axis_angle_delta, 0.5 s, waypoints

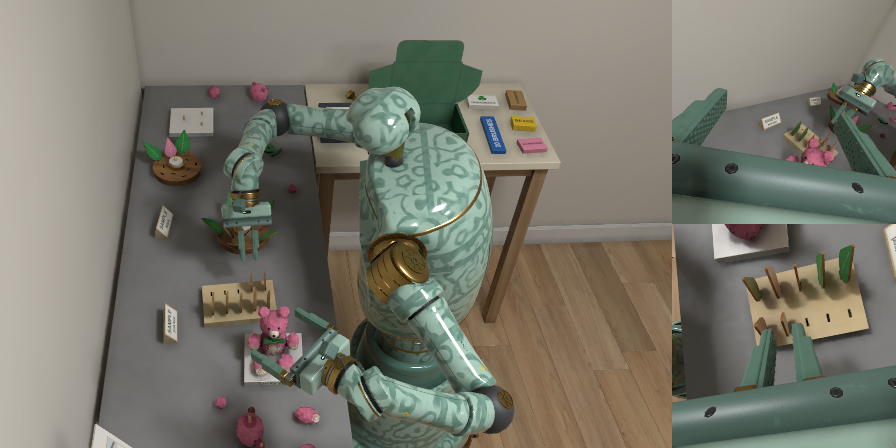R 428 60 114, -11 54 -83, 98 20 0, 18. L 329 424 291, 80 -59 -8, -59 -81 5, 110. Base. Camera 276 1243 1363, -3 -72 -69, -100 -3 7

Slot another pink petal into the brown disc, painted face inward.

right position: -0.6 1.9 -5.8; rotation: -0.48 0.85 -0.19 0.1
left position: 0.0 0.0 0.0
base: 0.0 0.0 0.0
